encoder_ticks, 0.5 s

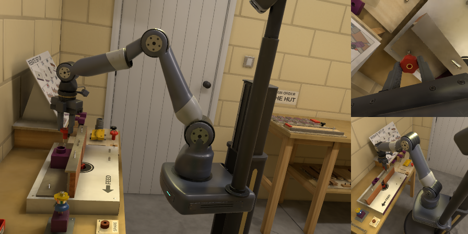R joints 20 39 72 0 69 -75, 540 -170 121, -1 0 -100, -83 56 1, 35. Torso joints 485. Base. Camera 540 1042 542, -33 -91 -26, -94 30 15
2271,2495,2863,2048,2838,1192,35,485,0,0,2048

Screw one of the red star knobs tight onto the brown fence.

2272,2503,2874,2048,2819,1192,26,485,0,0,2048
